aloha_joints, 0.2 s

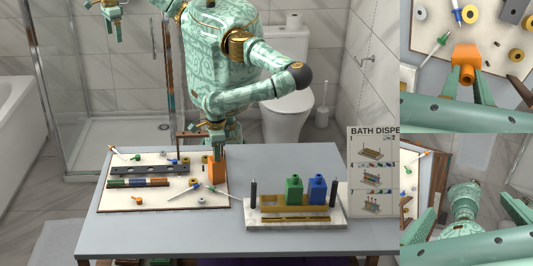R joints 134 27 -102 90 -96 119 -159, 443 -118 419, -1 0 -100, 0 -100 0, 110. L joints 93 99 -102 122 -125 93 -26, 304 467 122, -1 0 -100, -38 -93 1, 23. Torso joints 362. Base. Camera 945 1614 1032, -38 -76 -53, -88 47 -3
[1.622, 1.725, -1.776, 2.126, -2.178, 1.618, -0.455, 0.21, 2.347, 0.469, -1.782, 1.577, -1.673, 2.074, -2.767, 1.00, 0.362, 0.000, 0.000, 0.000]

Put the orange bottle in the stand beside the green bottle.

[1.630, 1.734, -1.736, 2.136, -2.177, 1.674, -0.482, 0.12, 2.347, 0.470, -1.782, 1.579, -1.673, 2.074, -2.767, 1.00, 0.362, 0.000, 0.000, 0.000]
